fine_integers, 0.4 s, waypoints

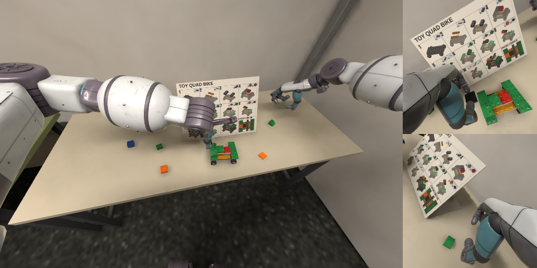R 860 -369 126, 0 -1 -100, 65 76 -1, 26, tips 24 26 133, 25 90 135, 9 54 92. L 578 24 114, -13 -14 -98, -95 -26 16, 13, tips 25 -34 134, 27 -80 136, 9 -56 80. Base. Head 6 51. Camera 219 8 605, 63 7 -77, 11 -99 0
86045,-36908,12629,10842,29410,-148,2567,2445,2607,13315,2508,8995,13490,896,5432,9241,57788,2363,11360,23588,-17779,-274,1311,2466,-3410,13405,2676,-7956,13566,895,-5567,8012,0,0,0,1093,8854

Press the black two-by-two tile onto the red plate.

86049,-36903,12678,10966,29351,-147,2559,2466,2576,13361,2510,8998,13485,897,5434,9253,57881,-6351,10167,22506,-18350,-268,0,2638,-4904,12800,2865,-6614,12912,898,-5575,7995,-1,0,1,1022,8855
